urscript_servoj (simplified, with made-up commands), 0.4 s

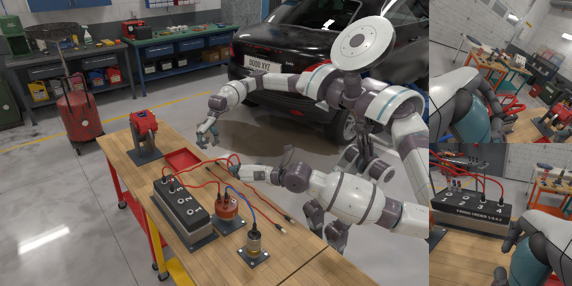R joints 66 77 -46 113 79 -48 36, 671 -349 191, -3 39 -92, 100 8 0, 16, tips 24 33 133, 25 84 135, 9 54 92. L joints 85 58 -61 115 80 -27 67, 715 59 342, -4 -89 -45, -99 8 -8, 0, tips 21 -44 132, 28 -71 135, 9 -56 79. Torso joints 468. Base. Camera 1147 842 1009, -33 -78 -52, -91 41 -4
right: servoj([1.1483, 1.3377, -0.7985, 1.9757, 1.3806, -0.8376, 0.6210])
right: rq_move(221)
right: set_thumb([0.024, 0.033, 0.133])
right: set_index([0.025, 0.084, 0.135])
right: set_middle([0.009, 0.054, 0.092])
left: servoj([1.4855, 1.0132, -1.0733, 2.0114, 1.3937, -0.4727, 1.1761])
left: rq_move(255)
left: set_thumb([0.021, -0.044, 0.132])
left: set_index([0.028, -0.071, 0.135])
left: set_middle([0.009, -0.056, 0.079])
set_torso([0.468])
set_base([0.000, 0.000, 0.0000])

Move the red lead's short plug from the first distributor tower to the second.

right: servoj([1.1471, 1.3374, -0.7992, 1.9741, 1.3817, -0.8358, 0.6195])
right: set_middle([0.009, 0.054, 0.093])
left: servoj([1.5091, 0.8356, -0.9830, 1.6781, 1.9297, -0.7874, 0.4822])
left: set_thumb([0.028, -0.068, 0.118])
left: set_index([0.033, -0.048, 0.119])
